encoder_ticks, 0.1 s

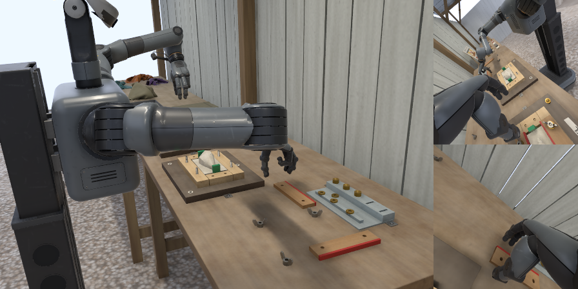R joints 81 44 -90 111 44 -73 97, 579 8 60, 0 -1 -100, 100 -2 0, 60, tips 17 8 124, 27 85 125, 6 85 124, -13 41 66. L joints 63 108 -59 77 144 -104 -95, 416 539 242, 1 0 -100, 0 100 0, 71, tips 16 -3 123, 27 -90 125, 6 -90 125, -13 -40 66. Torso joints 613. Base. Camera 23 -981 542, 32 89 -32, 93 -36 -6
2975,2551,1024,3308,2552,1222,3147,60,17,8,124,27,85,125,6,85,124,-13,41,66,2767,3277,1378,2920,3681,870,969,71,16,-3,123,27,-90,125,6,-90,125,-13,-40,66,613,0,0,2048

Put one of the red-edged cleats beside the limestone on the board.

2959,2582,1008,3296,2530,1270,3125,60,17,8,124,27,85,125,6,85,124,-13,41,67,2766,3277,1377,2919,3681,870,967,71,16,-3,123,28,-90,125,6,-90,125,-13,-40,66,613,0,0,2048
